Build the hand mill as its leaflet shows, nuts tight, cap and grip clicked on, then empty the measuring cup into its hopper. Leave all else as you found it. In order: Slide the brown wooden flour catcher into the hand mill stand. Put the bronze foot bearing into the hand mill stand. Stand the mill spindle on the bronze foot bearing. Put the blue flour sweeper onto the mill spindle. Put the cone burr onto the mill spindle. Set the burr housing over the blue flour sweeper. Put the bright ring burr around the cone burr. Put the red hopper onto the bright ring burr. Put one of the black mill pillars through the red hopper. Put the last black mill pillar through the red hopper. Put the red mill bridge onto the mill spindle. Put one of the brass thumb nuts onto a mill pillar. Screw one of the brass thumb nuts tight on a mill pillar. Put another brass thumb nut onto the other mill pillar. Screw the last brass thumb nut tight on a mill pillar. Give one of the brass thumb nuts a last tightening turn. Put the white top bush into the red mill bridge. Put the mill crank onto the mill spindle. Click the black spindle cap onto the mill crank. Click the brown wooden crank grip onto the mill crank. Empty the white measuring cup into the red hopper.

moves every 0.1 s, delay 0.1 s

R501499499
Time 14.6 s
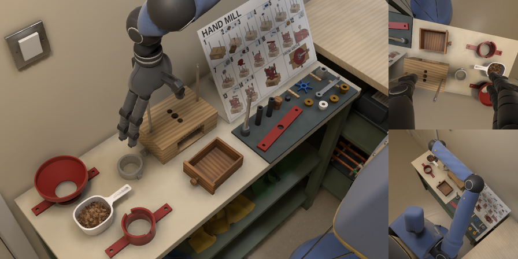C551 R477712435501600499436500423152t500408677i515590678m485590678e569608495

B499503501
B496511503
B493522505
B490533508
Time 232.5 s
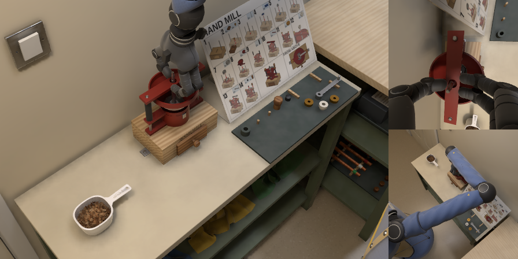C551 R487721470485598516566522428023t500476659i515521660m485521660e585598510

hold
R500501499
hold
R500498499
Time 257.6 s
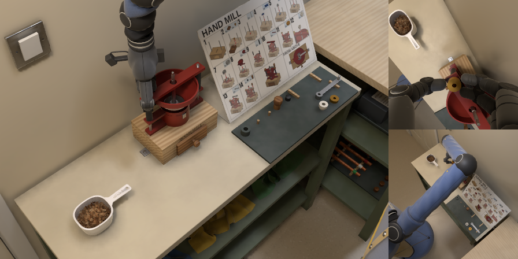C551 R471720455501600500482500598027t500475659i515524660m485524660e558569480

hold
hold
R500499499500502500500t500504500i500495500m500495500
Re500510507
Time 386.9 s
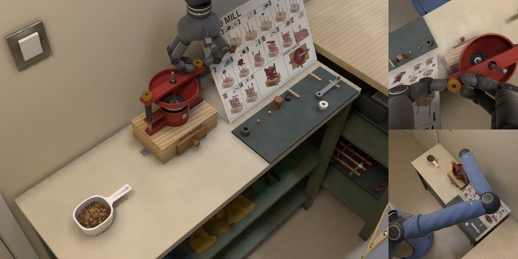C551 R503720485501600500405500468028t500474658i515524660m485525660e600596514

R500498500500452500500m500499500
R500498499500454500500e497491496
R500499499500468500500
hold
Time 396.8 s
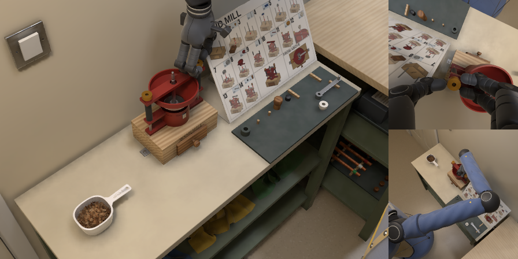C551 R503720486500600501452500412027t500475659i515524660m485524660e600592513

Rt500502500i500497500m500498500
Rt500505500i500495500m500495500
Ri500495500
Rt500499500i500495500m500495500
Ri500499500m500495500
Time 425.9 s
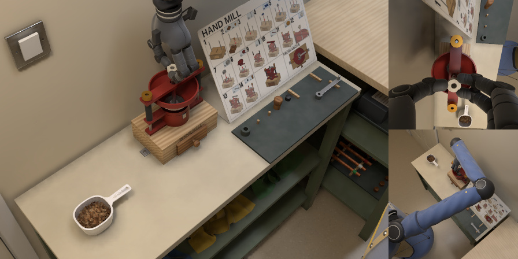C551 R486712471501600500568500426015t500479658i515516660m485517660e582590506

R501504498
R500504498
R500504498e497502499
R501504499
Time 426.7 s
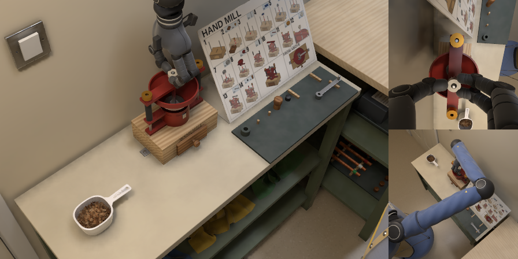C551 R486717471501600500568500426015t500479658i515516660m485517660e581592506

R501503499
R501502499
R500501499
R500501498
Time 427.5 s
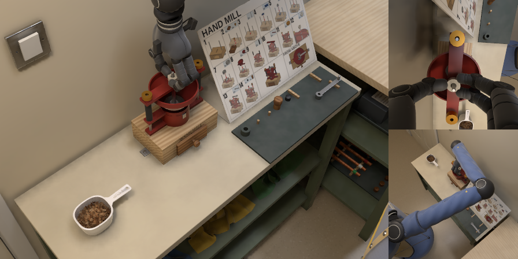C551 R486720471501600500568500426015t500478659i515515660m485516659e581594506

R500501499
R500499499
hold
hold
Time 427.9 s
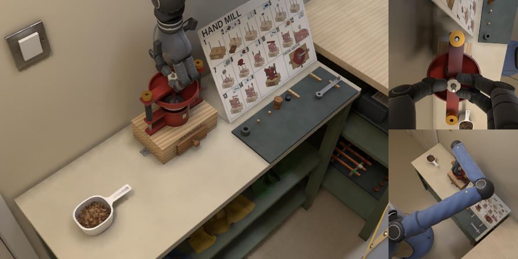C551 R487720471501600500568500426015t500478659i515515659m485516659e581594507

hold
Rt500508496m500494497
hold
hold
hold
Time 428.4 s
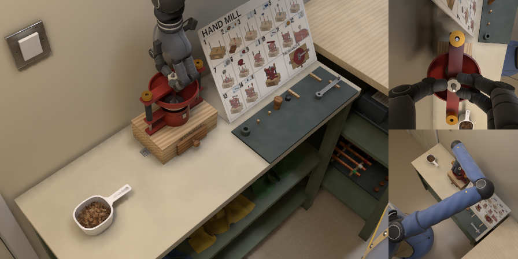C551 R486720471501600500568500426015t500478659i515515659m485516659e581594507

R499499499
hold
R499500499
R499500498
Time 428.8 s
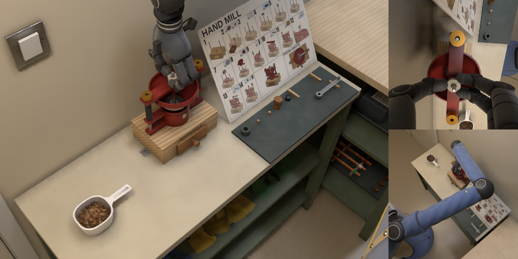C551 R486720471501600500568500426015t500478659i515516659m485516659e581594506

hold
hold
R500500498
R501500498
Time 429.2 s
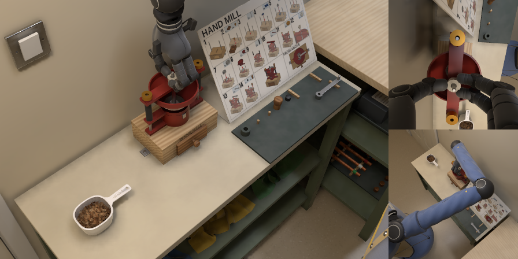C551 R486720471501600500568500426015t500479659i515516659m485516659e580594506

hold
R501499499i500494497m500495498
Rt500507496
R501498499
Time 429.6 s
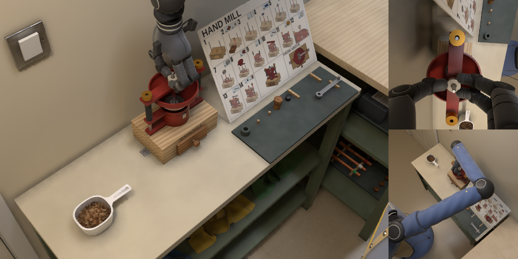C551 R486720471501600500568500426015t500479659i515516659m485516659e581594506

R501498499t500507497
R501499500
R500499500
hold
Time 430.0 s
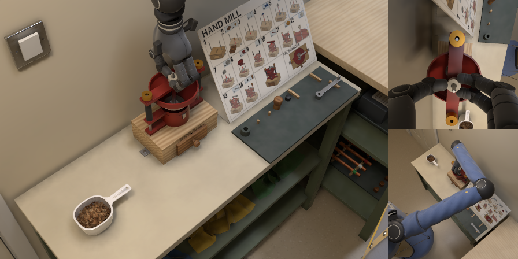C551 R487720471501600500568500426015t500479659i515516659m485516660e581594507

R499499500t500508496i500493497m500494497
hold
R499499499
hold
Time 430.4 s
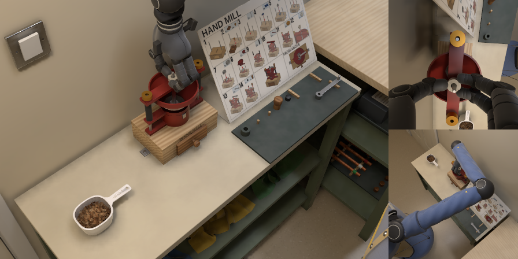C551 R486720471501600500568500426015t500479659i515516660m485517659e581595507

R500500498
R500501498
R500501499
R500500499
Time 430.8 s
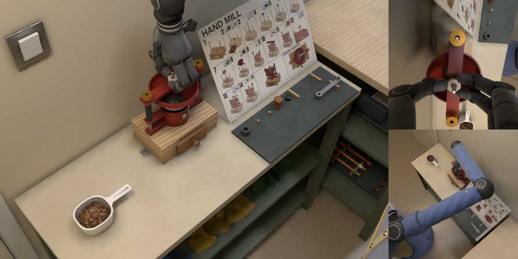C551 R486721471501600500568500426015t500479659i515516660m485517659e581595507

R500500499
R500501499
R500501499
R500502499
hold
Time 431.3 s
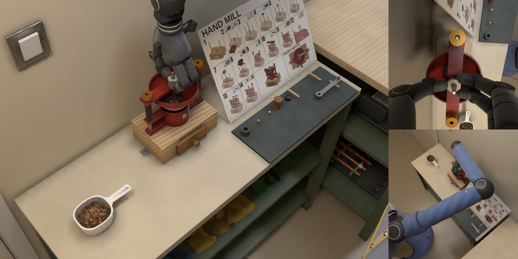C551 R486721471501600500568500426015t500479659i515516659m485516659e580595507

R500499499
hold
R500499499
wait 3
Rt500505497i500496498m500496499
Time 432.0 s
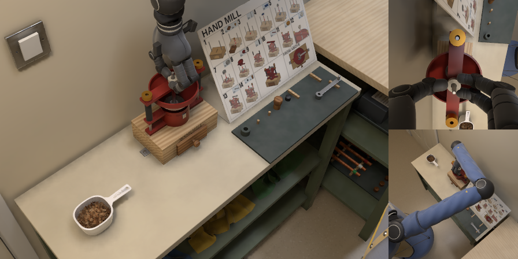C551 R486721471501600500568500426015t500479659i515516659m485516659e580595507

R500500499t500501500i500499500m500499500
Rt500499500i500501500m500501500
R500499499t500498500i500502500m500503500
R500498499t500497499i500504500m500504500
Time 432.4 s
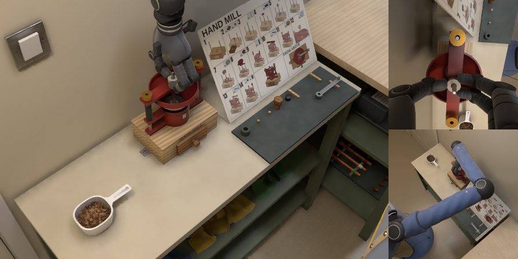C551 R486721471501600500568500426018t500477659i515517659m485518659e580595507

R500496499t500494499i500508500m500507500
R500493498i500510501m500509501
R501490498i500507501m500506501
R501487498
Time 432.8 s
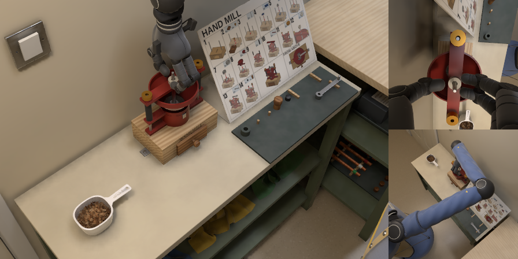C551 R486720471501600500568500426031t500472658i515526660m485526660e581595507

R501486498t500500501i500501500
R500484498i500499500
R500484499
R500489499
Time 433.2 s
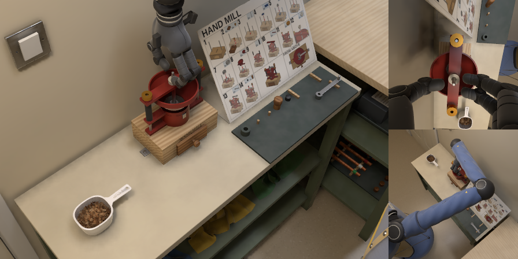C551 R486714471500600500568500426033t500471659i515527660m485527660e582592506

hold
hold
hold
hold
R507492500t500501500m500499500
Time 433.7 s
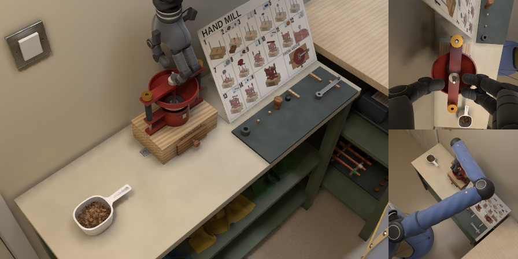C551 R486712471501600500568500426033t500471659i515526660m485527660e582591506

R516486502
R532491507e530496511
R547500512
R555507515
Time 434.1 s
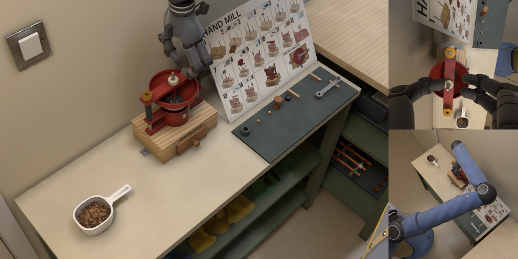C551 R496709473500600501568500426032t500472659i515526660m485526660e590589509

R556512516
R555516516e552514518
R554519516e551515515
R553521516e551519514
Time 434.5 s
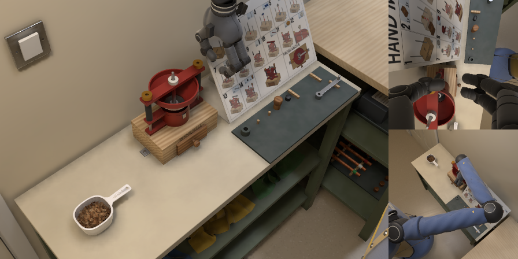C551 R520716481500600500568500426032t500472659i515526660m485526660e613593517

R553523516e551523512
R552525517e552524510
R552526517e552525507
R551526516e554526505
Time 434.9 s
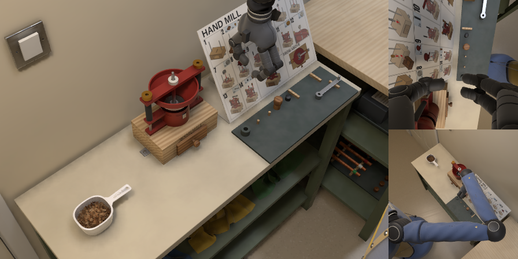C551 R543726488500600500568500426032t500472659i515526660m485526660e635602522

R550527516e553526502
R550528517501501500500e554527499
R550529516e554529496
R550529516e554529493
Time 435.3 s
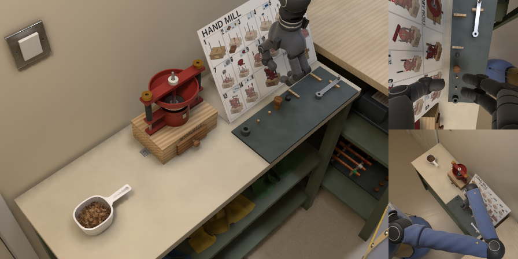C551 R565739496500600500567500426032t500472659i515526660m485526660e659613522

R549528516e557530491
R549527516e555529487
R550528516e556528484
R547526515e552530482
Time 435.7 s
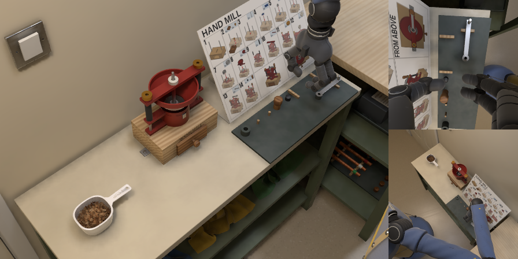C551 R586752503500600500567500426032t500472659i515526660m485526660e683625518

R544522514e546523481
R533518509e534518484
R522511506
R511504503
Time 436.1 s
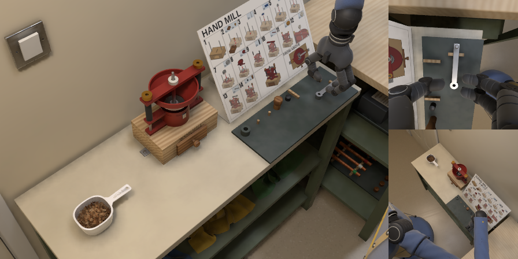C551 R603761509500600500567500426032t500472659i515526660m485526660e702636510

hold
hold
R500498499500500500500
R500498499
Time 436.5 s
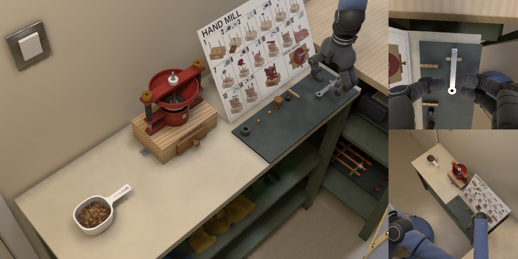C551 R605762510500600501567501426032t500472659i515526660m485526660e705637509

hold
hold
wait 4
R499506500
R499514500
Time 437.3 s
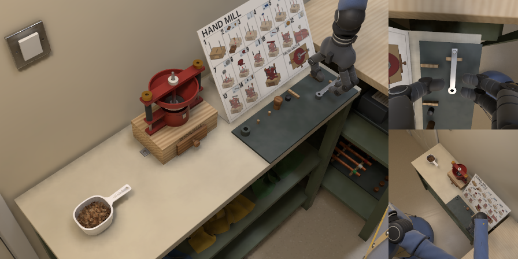C551 R605762510500600500567500426032t500472659i515526660m485526660e705637509

R500516499e494501502
R500513499500500500500
R500506499
hold
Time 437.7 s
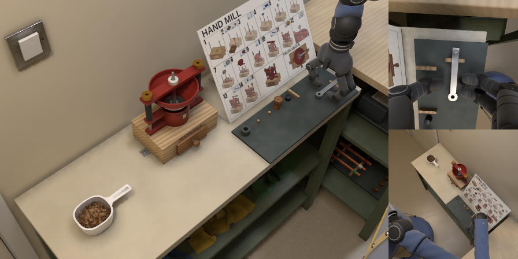C551 R604769510500600500567500426032t500472659i515526660m485526660e701637511

R501498498
hold
hold
Re501504500
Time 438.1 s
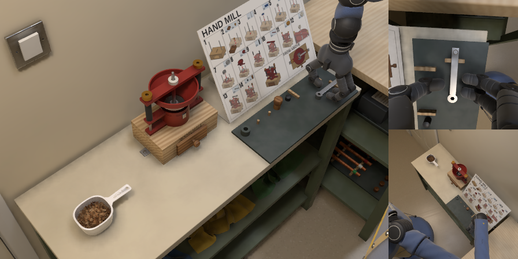C551 R604769510500600500567500426032t500472659i515526660m485526660e702637510

hold
hold
R500499499
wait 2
R500500499
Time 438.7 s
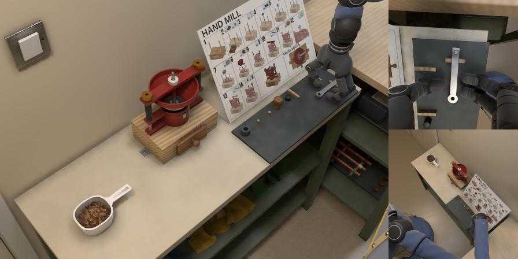C551 R604769510500600500567500426032t500472659i515526660m485526660e702637510

hold
R500500499
R500500498
R500501498e502503498
